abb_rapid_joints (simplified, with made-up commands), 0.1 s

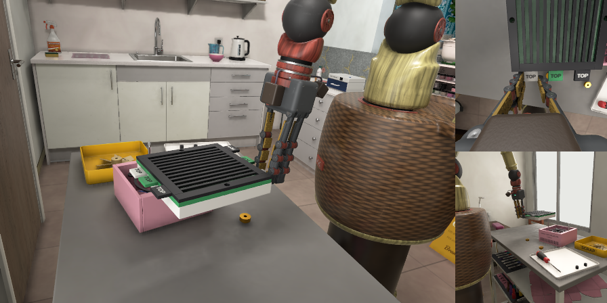R joints -38 13 27 118 -6 14 9, 401 283 174, 13 7 -99, 56 -83 1, 30. Torso joints 370. Camera 510 848 434, -4 -93 -37, -100 2 7
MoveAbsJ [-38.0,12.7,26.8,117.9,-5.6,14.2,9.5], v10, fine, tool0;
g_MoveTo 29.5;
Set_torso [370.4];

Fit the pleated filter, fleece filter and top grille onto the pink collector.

MoveAbsJ [-34.8,12.0,26.6,118.7,-6.1,13.4,6.8], v150, fine, tool0;
g_MoveTo 21.7;
